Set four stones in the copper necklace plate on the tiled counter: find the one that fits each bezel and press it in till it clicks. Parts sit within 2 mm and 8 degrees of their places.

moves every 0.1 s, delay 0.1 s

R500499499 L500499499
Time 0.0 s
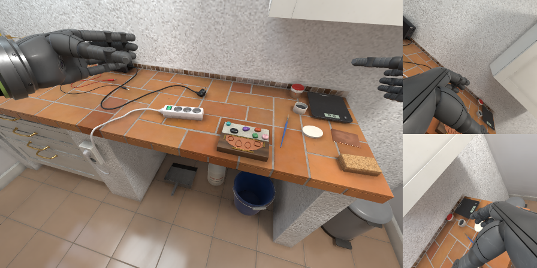C545 R578535329468535588592535519080t513490603i518589604m503589605r489590602l476588586e608502223 L474522317597511521523489403080t513510603i518411604m503411605r489410602l476412586e380562269

B500497504
B499488514
B499476528
B499464541
B499453553
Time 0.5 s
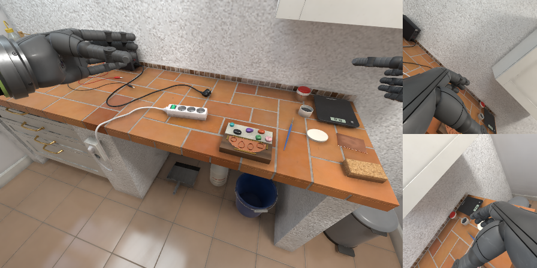C545 R579535329468536588592535519080t513490603i518589604m503589605r489590602l476588586e610502223 L474522318597511521522489403080t513510603i518411604m503411605r489410602l476412586e382562270

B499445562
B500440569
R500500499 B500438572
B500437573
B500439570
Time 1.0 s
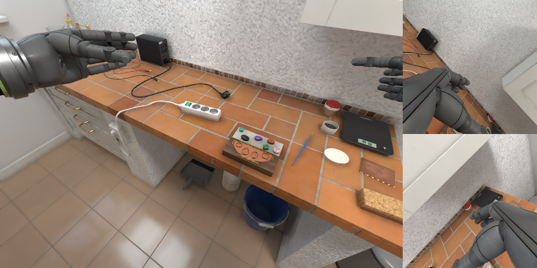C544 R578535329468535588592535519080t513490603i518589604m503589605r489590602l476588586e608502224 L474522318597511521523489403080t513510603i518411604m503411605r489410602l476412586e380562269

L500500499 B500444564
B500452556
B499461545
B499472533
B499484519
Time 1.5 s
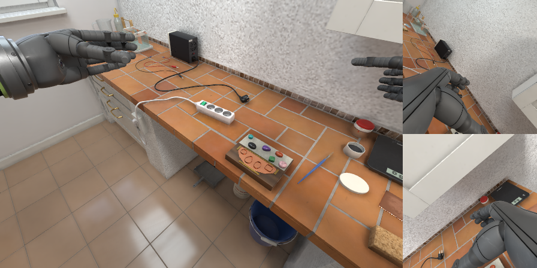C545 R578536329468535588592535519080t513490603i518589604m503589605r489590602l476588586e607502223 L473522317597512521523489403080t513510603i518411604m503411605r489410602l476412586e379562268

hold
hold
hold
hold
hold
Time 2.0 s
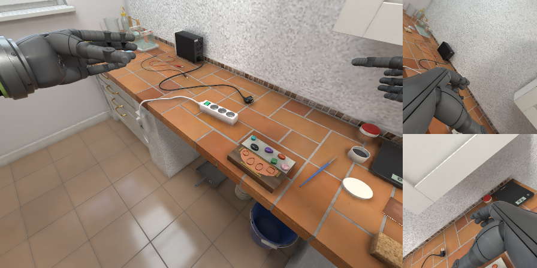C545 R578535329468535588592535519080t513490603i518589604m503589605r489590602l476588586e609502223 L474522317597511521522489403080t513510603i518411604m503411605r489410602l476412586e381562269

hold
Ri499500500m500496500r500499500
Ri498500500m500476497r500485501l500495502
Ri496500500m501455480r501459492l502472506
Ri496500500m502455466r502447467l506450491
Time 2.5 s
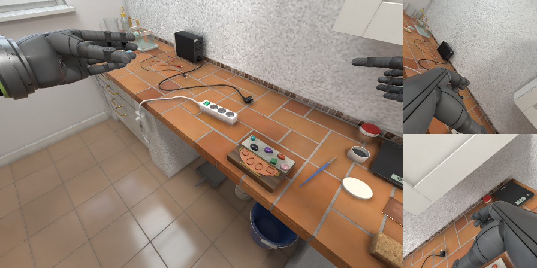C545 R578535329468535588592535519074t513490603i516589604m504564601r490572603l477579589e608502223 L474522317597511521522489403080t513510603i518411604m503411605r489410602l476412586e380562269

Rm501473462r502462457l506452467
Rr501485466l502474462
Rl501494475
Rr500499494l501501490
Rr500500496l500501496
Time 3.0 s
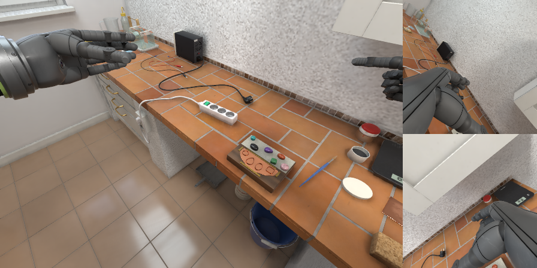C545 R578535329468535588592535519060t513489603i513588604m505537563r491533559l482532553e608502223 L474522317597511521523489403080t513510603i518411604m503411605r489410602l476412586e380562269

R499501499500500503500
R495506500499500510500l500500499e504503503
R489513502497499522500e508507505
R480519503495499537500e512512509
R472522505493500552500e517519512
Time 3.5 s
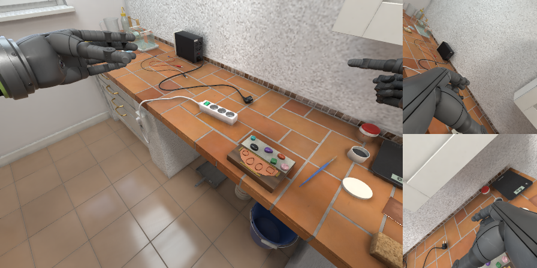C545 R574539330460530587581555518060t513489603i513588604m505537563r491534556l482533550e611504225 L474522317597511521523489403080t513510603i518411604m503411605r489410602l476412586e380562269

R464520506491502566500e521525515
R459514507488505580500e523531519
R458504510484509592500e526537522
R463492515479514602500e526543525
R475483522474518609500e526549528
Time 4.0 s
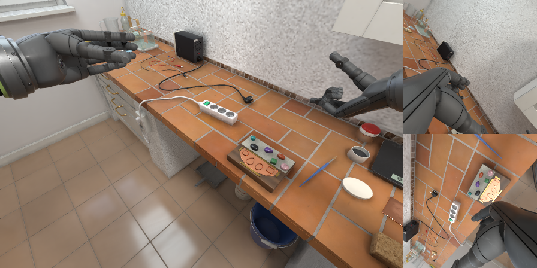C545 R557543334457491590477597499060t513489603i513588604m505537563r491534556l482533550e620516233 L474522317597512521523489403080t513510603i518411604m503411605r489410602l476412586e380562269

R493480530468522614500
R513486539463526617500
R531502545459529617500
R544525548456532614500
R548550546454534608500
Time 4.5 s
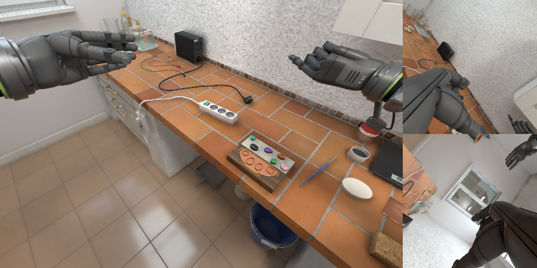C545 R565541351505517598409461512060t513489603i513588604m505537563r491534556l482533550e628540245 L474522317597512521523489403080t513510603i518411604m503411605r489410602l476412586e380562268

R544575538452536600500
R534593526451537590500
R520602511451536578500e492551524
R506601497453534565500e491544520
R495592487457530552500e490537518
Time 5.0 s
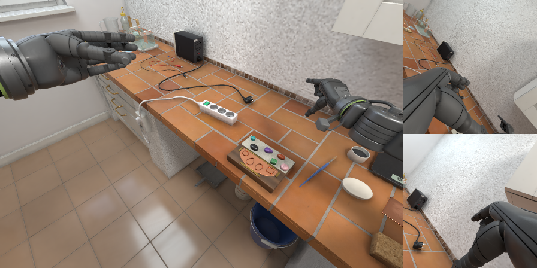C545 R577580361482577561522443579060t513489603i513588604m505537563r491534556l482533550e626562255 L474522317597512521523489403080t513510603i518411604m503411605r489410602l476412586e380562268

R488578481462525540500
R486560481469519529500
R488541484478513519500
R493522489487508510500
hold
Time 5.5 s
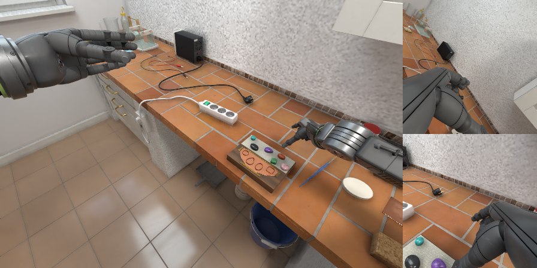C545 R572605353459584534559496580060t513489603i513588604m505537563r491534556l482533550e623572260 L474522317597512521523489403080t513510603i518411604m503411605r489410602l476412586e380562269

hold
R499499499
hold
hold
hold
hold
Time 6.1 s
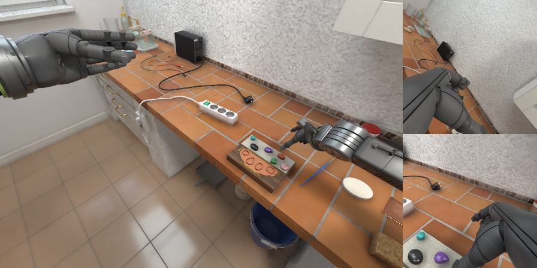C545 R572606353459585533560498580060t513489603i513588604m505537563r491534556l482533550e623573260 L474522317597512521523489403080t513510603i518411604m503411605r489410602l476412586e380562269

R500499498
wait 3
R497502499t500505501i500495501
R494506499t500510501i500489501
R491511499t500512501i500488501
R490513499t500513500i500492499
R488515499t500512500i500492499
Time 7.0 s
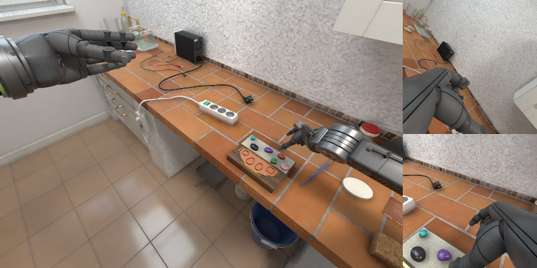C545 R569609353459585533560498580041t513502605i513574606m505537563r491534556l482533550e622576261 L474522317597512521523489403080t513510603i518411604m503411605r489410602l476412586e380562269

R489514499t500512500i500490500
R490513499t500512500i500488500
R492510499t500510500i500489500
Rt500503499i500496499m500500499
Rt501516496i502483495m500500498r500500498l501501498
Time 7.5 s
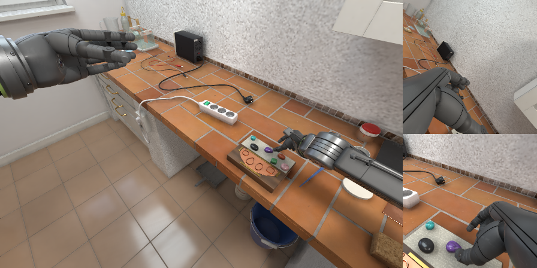C545 R565614353459585533560498580018t513518604i513560605m505537563r491534556l482533550e620581262 L474522317597512521523489403080t513510603i518411604m503411605r489410602l476412586e380562269

R499500499t500501500i500498500m501500500r500500499l501500500
Rt500501500i500499500
Rt501511497i501490497m500500499r500501499l500500499
R499501500t500498501i499503501m499500500r500500501l500500501
R495507503
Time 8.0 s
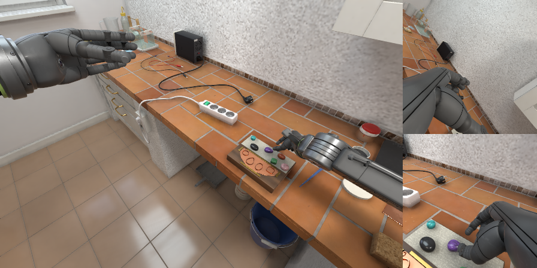C545 R565615353459585533560498580002t514528602i514549603m505537561r491534555l482533549e619581262 L474522317597512521523489403080t513510603i518411604m503411605r489410602l476412586e380562269

R491515507t499492502m500500501r500500501l500500501
R489519508
R489520508
R493517505
R496513502
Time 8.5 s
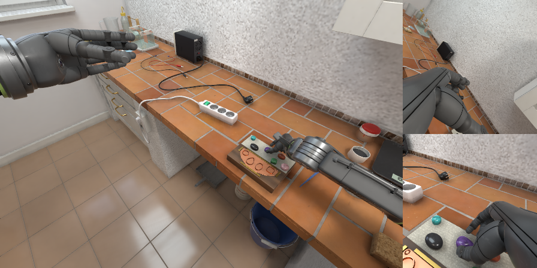C545 R561622356459585533560498580014t513520604i513558605m505537562r491534556l482533550e615588265 L474522317597512521523489403080t513510603i518411604m503411605r489410602l476412586e380562268

R499508499
Re500499501
R500503499
Rt499501501i500497500
Rt499503501i500495500
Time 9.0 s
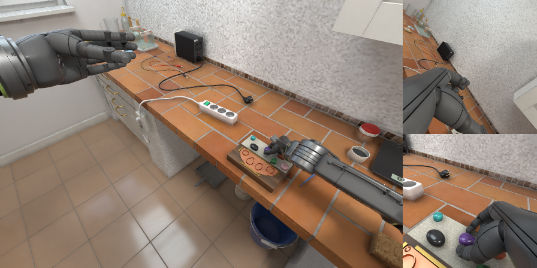C545 R561624357459585533560498580013t514521604i513558606m505537562r491534556l482533550e615588266 L474522317597511521523489403080t513510603i518411604m503411605r489410602l476412586e380562269

Rt499504500i500494500
R500503500500500500500t498505500i500494500
Rt498506500i500499500
Rt499505499i501495499l500500499
Rt499507498i501493498m500500497r500500498l500500498
Rl501500498
R500502500t498509498i501491498r500500497l501500498
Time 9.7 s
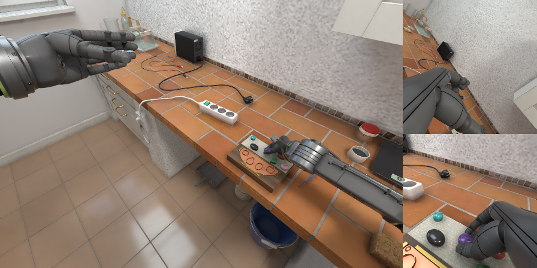C545 R561624357458585533560498580009t515523605i513553606m505537560r492534554l482533548e615588266 L474522318597511521522489403080t513510603i518411604m503411605r489410602l476412586e380562269

R500498500m500500497l501500498
R499494500500498500500
R498490499500491500500m500500497r500500498l500500498
R497487498500485500500t500508498i501493498
R495490496500480500500t501507498r500501498l500501499
R493494495501477500500
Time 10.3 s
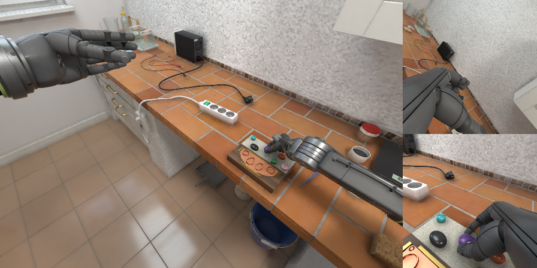C545 R560621356455585528551499586009t513524605i513553606m505537556r492534551l482533546e617584265 L474522317597512521522489403080t513510603i518411604m503411605r489410602l476412586e380562268

R490497494501476500500m500500501r500501500
R489498493500476500500t502508498
R488499493500476500500
R488499493500476501500t502509498i501492498m500500499r500500499
R487499492500476501500t501509498
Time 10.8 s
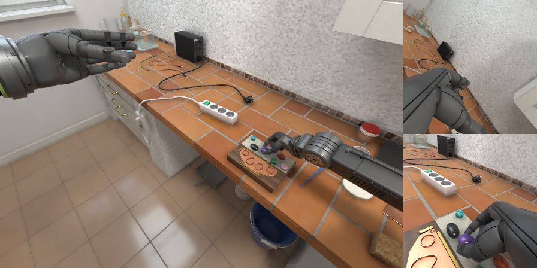C545 R555620353448585511517498598009t514523605i513553606m505537557r492535551l482534546e619579265 L474522317597512521523489403080t513510603i518411604m503411605r489410602l476412586e380562269

R487499492500477500500
R487499493500476500500
R487499493500476500500
R487499493500476500500t500508499
R486499493501476500500t500507499i500493498
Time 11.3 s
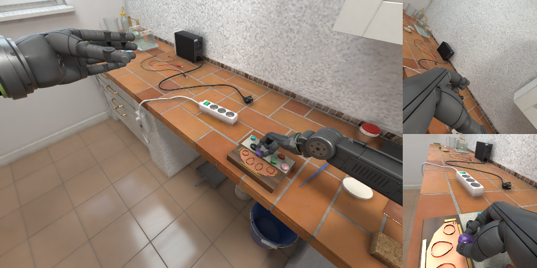C545 R550620350448585492482499598008t514524605i513553606m505537556r492534550l482534546e618578268 L474522317597512521523489403080t513510603i518411604m503411605r489410602l476412586e380562269

R486499493501476500500m500500501
R486499493500476501500r500500501
R487500493500476500500i501494498
R488501494500477500500
R491501495500479500500
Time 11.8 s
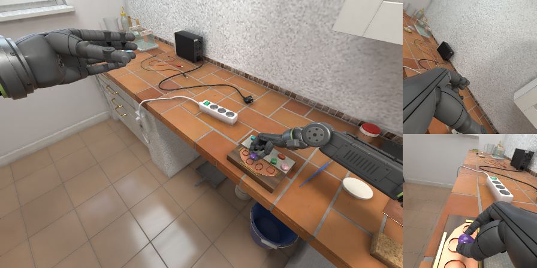C545 R544620347454585474448498586008t514524605i513553606m506537557r492534551l482534546e613582274 L474522317597512521523489403080t513510603i518411604m503411605r489410602l476412586e380562268

R494501496500483500500
R497500498500490500500
R499500499500495500500
hold
R500499499
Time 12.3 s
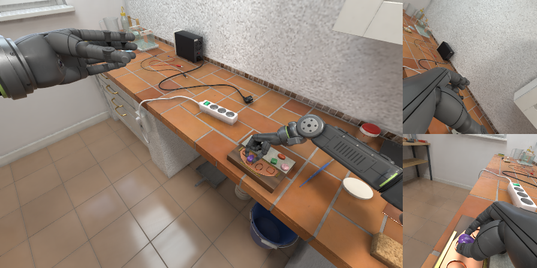C545 R542621345459585465433498574008t514524605i513553606m506537557r492534551l482534546e610584278 L474522317597512521523489403080t513510603i518411604m503411605r489410602l476412586e380562268

hold
hold
R500501497
R501503496500499499500
R501504496
R500505498
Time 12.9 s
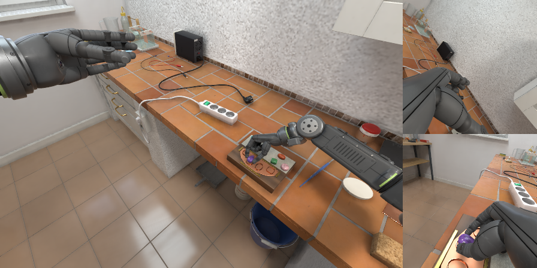C545 R542622345460585465432499573008t514524605i513553606m506537557r492534551l482534546e610584278 L474522317597511521522489403080t513510603i518411604m503411605r489410602l476412586e380562268

R500505499
R500504499t501505499i501495499
R500502499t500502500i500499500
Rt499500500i500501500
Rt499499500i500501500
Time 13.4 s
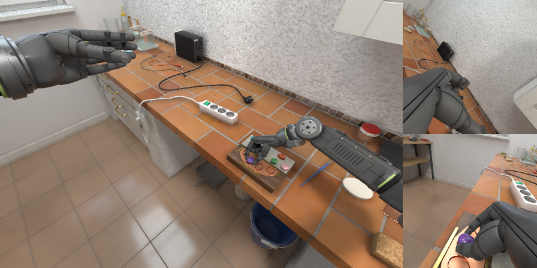C545 R543623345460585465432499573010t515523606i513554606m506537557r492534551l482534546e610585278 L474522317597511521522489403080t513510603i518411604m503411605r489410602l476412586e380562269

Rt499498500i499502500
Rt499497500i499502500
Rt499496500i499503500
Ri500504500
Rt499496500
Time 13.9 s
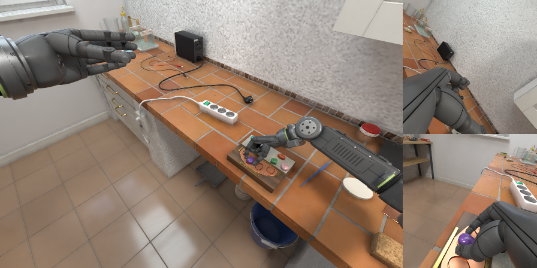C545 R542623345460585465432499573013t515521605i512556606m506537557r492534551l482534546e610585278 L474522317597511521522489403080t513510603i518411604m503411605r489410602l476412586e380562269

hold
R500499499
R501495499t499496500
R502490499
R502487499i500499500
R501487499t499501500m500500501r500500501l500500501
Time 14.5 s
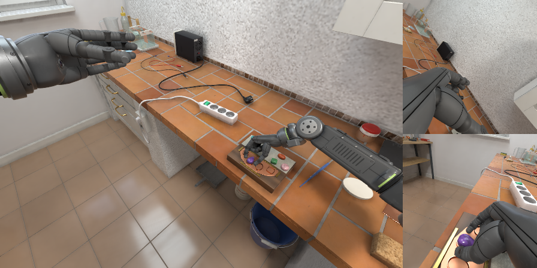C545 R543621345461585465432499573018t514517605i513559606m506537557r492534551l482534546e610584278 L474522317597511521522489403080t513510603i518411604m503411605r489410602l476412586e380562268

R500491499t499504500m500499503r500500502
Ri500499500m500500504r500500503l500500502
Rt499504499m500500504r500500502
Rt499505499i500495499r500499503l500499503
Rt499506500i500493500
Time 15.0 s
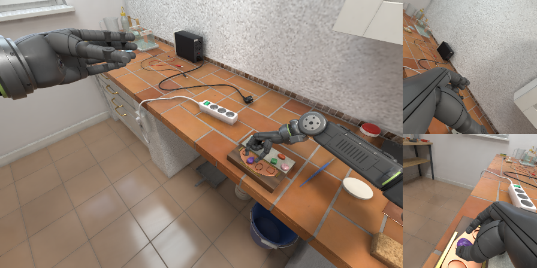C545 R543619345461585465432499573013t513521605i513557606m506537561r492534553l482534548e610583278 L474522317597511521523489403080t513510603i518411604m503411605r489410602l476412586e380562268

R500499499t500504500
Rt500504500i500495500
Rt500505500i500495500
Rt500505500i500497500
Rt501502499i501496499
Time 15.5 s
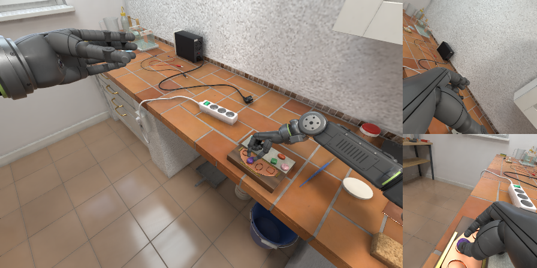C545 R543619345461585465432499573002t512528605i513549606m506537562r492533555l482533550e610583278 L474522317597512521523489403080t513510603i518411604m503411605r489410602l476412586e380562268

R500499499t500502500i500499500
hold
R500501499i500501500
R500502499
R500505499
R500506499
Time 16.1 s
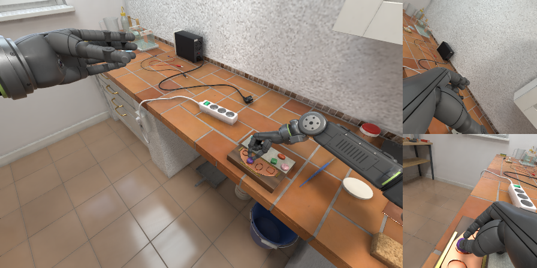C545 R543619345461585465432499573000t513531605i514547605m506537562r492533555l482533550e610584278 L474522317597512521523489403080t513510603i518411604m503411605r489410602l476412586e380562268

R500508499
R500508499e499501500
R500507499e499500501
R500505498500500500500
hold
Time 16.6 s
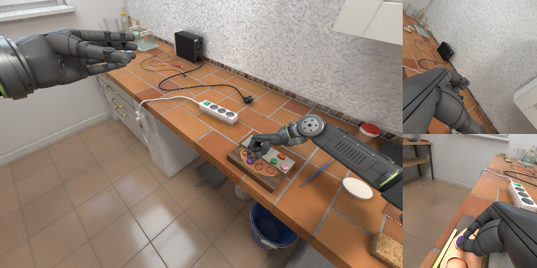C545 R543621346460585465432498573000t514531605i514548605m506537562r492533555l482533550e610584278 L474522317597511521522489403080t513510603i518411604m503411605r489410602l476412586e380562269

hold
Ri499499500
R499505498t498501499
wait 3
Rt498502500
hold
Rt497502500
R500504498
R500500498
R500494499500502500500t497500499i499501499
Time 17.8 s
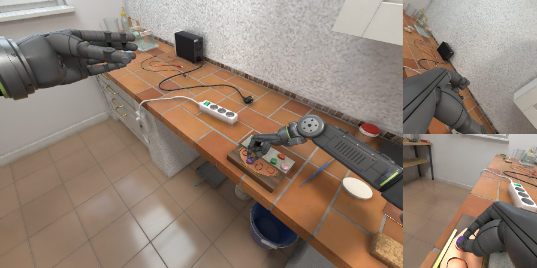C545 R543621345460585465432498573000t513531605i513548606m506537562r492533555l482533550e610584278 L474522317597511521522489403080t513510603i518411604m503411605r489410602l476412586e380562269

R503490504499507501500t497493499i498507499
R507487511498514503500t498489499i499511499
R514490521497518504500t501490500i499509500
R519495530497521505500t502495501
R523498539497522505500
